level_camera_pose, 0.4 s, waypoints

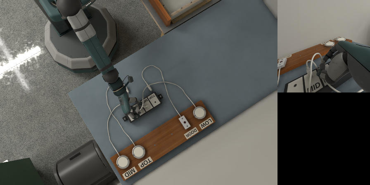R 16 1344 125, 79 57 -25, -23 -10 -97, 1, tips 19 35 106, 18 58 108, 6 45 63. Camera 1394, 0 99 16, 100 0 0
R504836281579557475477490403001t500500500i500500500m500500500

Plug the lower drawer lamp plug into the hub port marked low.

R504836281579557476477490403000t500513493i502489493
